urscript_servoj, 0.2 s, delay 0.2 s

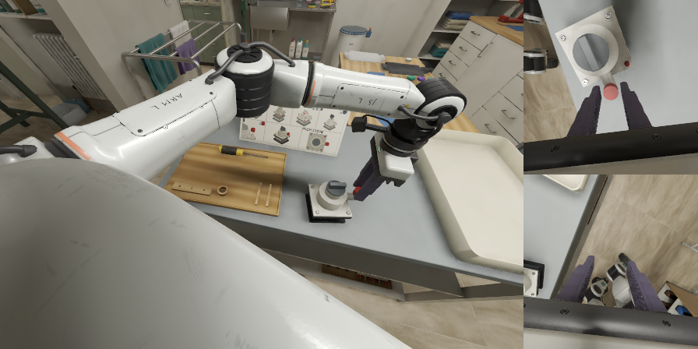R joints 106 73 -80 122 -72 109 -75, 340 -320 265, 0 0 -100, -80 -60 0, 56. L joints 92 -2 -96 64 -86 85 -8, 500 -53 115, 0 0 -100, 96 27 0, 34. Torso joints 375. Base. Head 32 52. Camera 133 40 526, 52 32 -79, 53 -85 0
servoj([1.8459, 1.2749, -1.3925, 2.1305, -1.2536, 1.8995, -1.3020]) # right
rq_move(144) # right
servoj([1.6012, -0.0326, -1.6756, 1.1206, -1.5000, 1.4914, -0.1468]) # left
rq_move(188) # left
set_torso([0.375])
set_base([0.000, 0.000, 0.0000])
set_head([0.5577, 0.9136])

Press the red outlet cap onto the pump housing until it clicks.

servoj([1.6260, -0.0321, -1.6595, 1.1208, -1.4844, 1.5156, -0.1477]) # left
